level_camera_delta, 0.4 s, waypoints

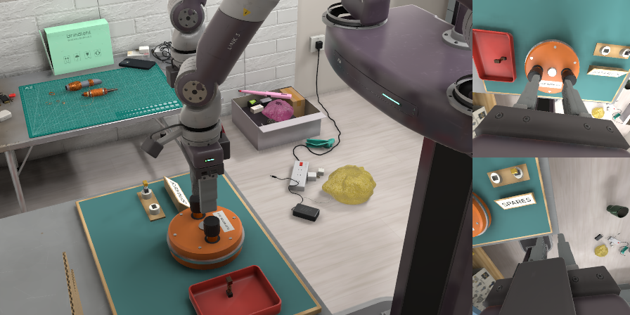R -100 603 1066, 0 100 0, -40 0 91, 26. L -66 626 813, 0 100 0, -33 0 95, 44. Base. Camera 755, -1 56 83, 100 1 0

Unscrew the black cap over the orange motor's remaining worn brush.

R499501500500500500500 L484504535500529500500 B500500500
